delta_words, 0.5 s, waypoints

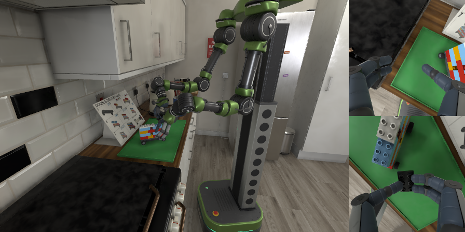R -96 422 1062, -15 98 -11, -75 -4 67, 15, tips 0 -16 129, 12 17 131, -12 16 131. L -92 401 791, -57 81 -13, -23 0 97, 60, tips 0 39 137, 12 -38 138, -12 -38 138. Base. Camera 1460, 0 35 94, 100 0 0

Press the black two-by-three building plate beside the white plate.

R right 3 up 18 near 49 cw 20 tipright 8 close 15t500512492i500490495m500491496 L right 0 open 1t500500500i500500500m500500500 B500500500
